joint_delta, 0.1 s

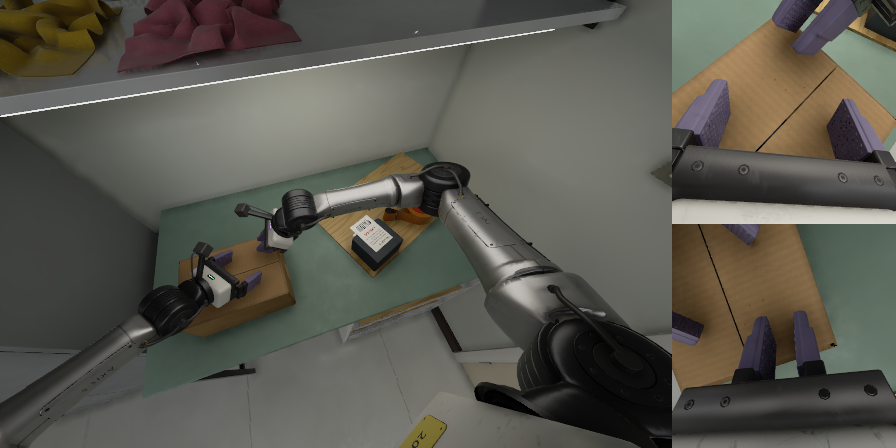R joints 67 38 -81 105 -113 49 7, 549 -62 153, 32 56 -77, 87 -50 0, 20. L joints 81 36 -108 104 -102 13 -2, 530 19 147, 27 -79 -55, -95 -32 0, 94. Torso joints 382. Base. Camera 214 -42 697, 41 -33 -85, -62 -78 0

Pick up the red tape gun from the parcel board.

R525536517537544525484540 L494499501501485506510500 B500500500
